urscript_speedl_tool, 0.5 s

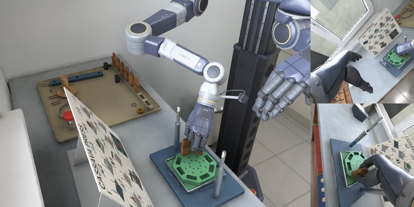R 135 639 646, -16 99 3, -28 -2 -96, 13, tips 14 31 124, 24 58 126, 7 58 126, -10 43 55, -22 42 51. L 262 333 455, 0 100 0, 97 0 23, 96, tips 15 12 123, 21 -106 124, 4 -106 125, -13 -107 122, -28 -104 102. Base. Camera 725, 0 59 81, 100 1 0

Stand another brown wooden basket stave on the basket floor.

speedl(in_tool([-0.011, -0.003, -0.059, 0.00, 0.00, 0.00]), a=5) # right
rq_move(197) # right
set_thumb([0.001, -0.003, 0.000]) # right
set_index([0.000, 0.010, 0.000]) # right
set_middle([0.000, 0.013, 0.000]) # right
set_ring([0.001, -0.005, 0.013]) # right
set_little([0.000, -0.002, 0.007]) # right
speedl(in_tool([0.000, 0.000, 0.000, 0.00, 0.00, 0.00]), a=5) # left
rq_move(0) # left
set_thumb([0.000, 0.000, 0.000]) # left
set_index([0.000, 0.000, 0.000]) # left
set_middle([0.000, 0.000, 0.000]) # left
set_ring([0.000, 0.000, 0.000]) # left
set_little([0.000, 0.000, 0.000]) # left
set_base([0.000, 0.000, 0.000])
